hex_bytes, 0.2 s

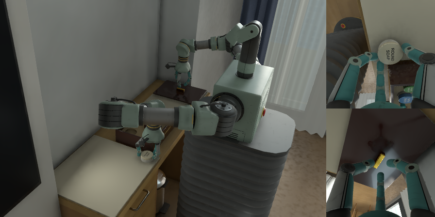R 156 914 1777, 0 100 0, 42 0 91, 32, tips 0 -24 147, 21 12 146, -20 12 147. L 1 948 1145, 1 100 0, -100 1 2, 43, tips 0 59 147, 12 -8 147, -12 -8 147. Base. Camera 985, 3 52 85, 100 -5 0

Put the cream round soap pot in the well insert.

800800800800800800C63800800800800800800800800800800800800800800800CF58007EC7FE7FB8137FD8098137FF800800800
